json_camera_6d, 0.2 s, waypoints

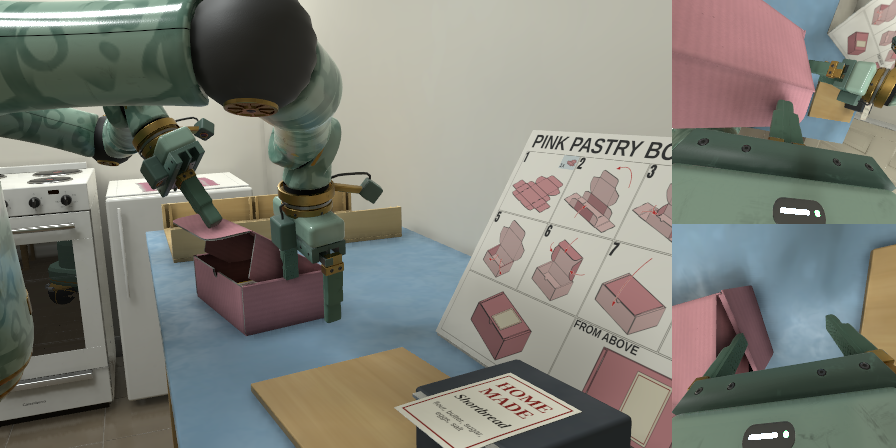R -34 88 819, 2 90 44, 49 38 -78, 110. L -178 -9 878, 57 82 -8, 41 -37 -83, 0. Base. Camera 317, -4 -98 -20
{"right": {"position": [-0.034, 0.088, 0.819], "rotation": [0.869, -0.232, 0.436, 0.494, 0.376, -0.784], "gripper": 0.110}, "left": {"position": [-0.178, -0.009, 0.878], "rotation": [0.710, -0.439, 0.550, 0.412, -0.374, -0.831], "gripper": 0.000}, "base": [0.000, 0.000, 0.000]}

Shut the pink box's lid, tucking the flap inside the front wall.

{"right": {"position": [-0.033, 0.101, 0.821], "rotation": [0.868, -0.227, 0.442, 0.495, 0.321, -0.808], "gripper": 0.110}, "left": {"position": [-0.175, -0.009, 0.881], "rotation": [0.711, -0.437, 0.551, 0.413, -0.374, -0.830], "gripper": 0.000}, "base": [0.000, 0.000, 0.000]}
